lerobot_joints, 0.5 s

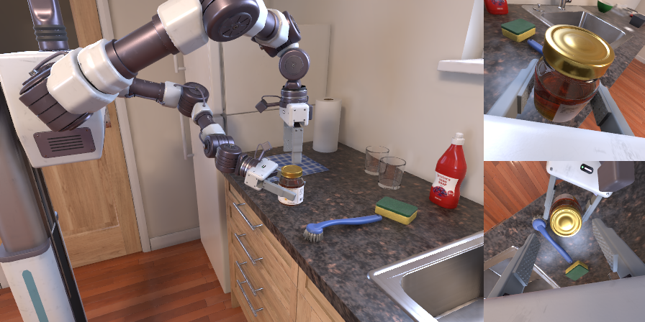R joints 121 24 -128 82 -70 31 160, 580 -226 1113, 0 0 -100, 27 96 0, 80. L joints 76 1 -120 84 20 -35 -93, 595 -240 1007, 62 -74 -26, -77 -64 0, 69. Torso joints 803. Camera 190 -880 1399, 33 87 -37, 93 -37 -3
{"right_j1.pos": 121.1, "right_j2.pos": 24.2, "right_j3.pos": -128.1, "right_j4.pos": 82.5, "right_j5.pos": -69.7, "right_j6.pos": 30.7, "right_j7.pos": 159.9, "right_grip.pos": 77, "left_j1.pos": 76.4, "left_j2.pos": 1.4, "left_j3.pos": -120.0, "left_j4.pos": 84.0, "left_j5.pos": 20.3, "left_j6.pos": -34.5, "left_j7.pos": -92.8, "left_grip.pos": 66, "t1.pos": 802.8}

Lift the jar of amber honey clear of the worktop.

{"right_j1.pos": 120.4, "right_j2.pos": 24.3, "right_j3.pos": -128.0, "right_j4.pos": 82.8, "right_j5.pos": -69.1, "right_j6.pos": 29.9, "right_j7.pos": 160.4, "right_grip.pos": 77, "left_j1.pos": 76.7, "left_j2.pos": 1.4, "left_j3.pos": -120.2, "left_j4.pos": 84.2, "left_j5.pos": 20.4, "left_j6.pos": -34.6, "left_j7.pos": -92.6, "left_grip.pos": 56, "t1.pos": 804.5}
